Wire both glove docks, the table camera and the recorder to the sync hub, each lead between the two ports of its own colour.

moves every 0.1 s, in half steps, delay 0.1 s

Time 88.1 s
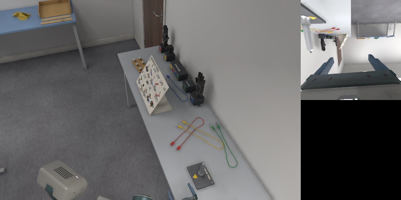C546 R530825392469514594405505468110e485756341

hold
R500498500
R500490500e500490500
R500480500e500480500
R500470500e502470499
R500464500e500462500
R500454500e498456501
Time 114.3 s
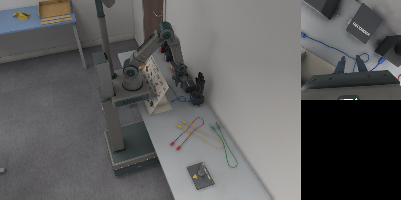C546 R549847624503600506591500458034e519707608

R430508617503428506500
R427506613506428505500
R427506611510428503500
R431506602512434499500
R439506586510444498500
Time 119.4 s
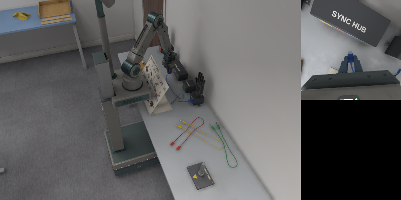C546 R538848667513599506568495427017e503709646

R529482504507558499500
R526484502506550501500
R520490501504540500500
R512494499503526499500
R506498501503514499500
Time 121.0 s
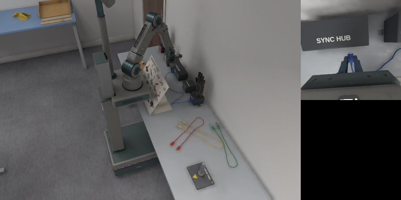C546 R543852671515599505531500405017e504715653

R494546520
R502532517
R510518512
R514506507
R518502505
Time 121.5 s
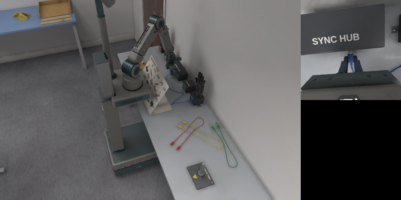C546 R544861676514599505530500405017e507721658

R520500506501500498500
R521498507500500496500
R526498507501500494500
R528498508504500493500
hold
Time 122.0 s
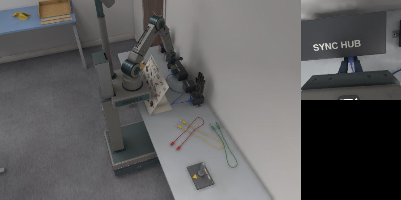C546 R546861677515599504531500405017e508722658

hold
R512498502502502496500
R503498499501502498500
R495498497500502500500
R491498495
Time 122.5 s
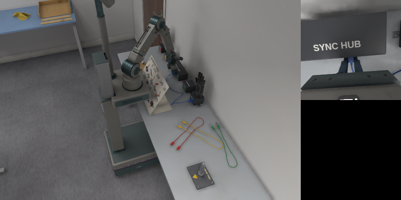C546 R546861677515599505531500405017e508722658

R489498494
R489498494499500502500
R492498494
R491498495
R498498499500500500500 B500500500
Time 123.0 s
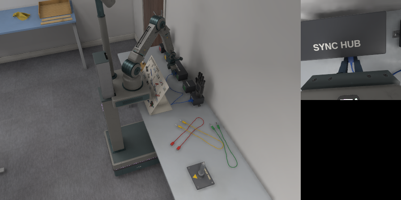C546 R546861677515599505530501405017e508722657

hold
hold
hold
R500500500
hold
hold
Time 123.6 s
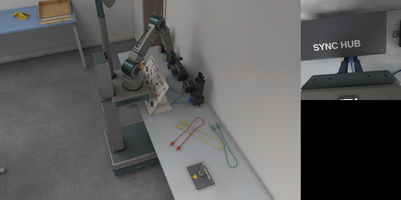C546 R546861677515599505530501405017e508722658

hold
R500500500500500500517
hold
hold
R496486498499500502500
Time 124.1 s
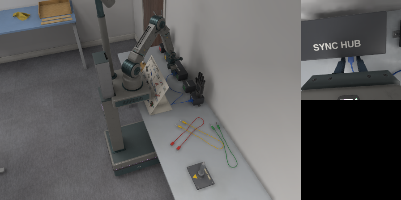C546 R546861677515599505530501405034e508722658

R492464494
R490438479499494502500
R494420456496486503500
R503420425495476506500
R509432396494466508500
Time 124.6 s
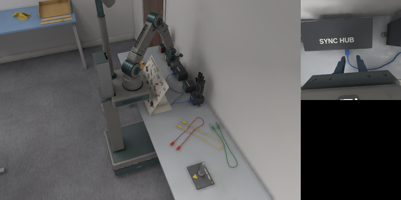C546 R545845668512599504539499408034e503709647

R514450379494460508500
R516462371494456508500
R516474369495452509500
R516484369496448507500
R517494367497448505500
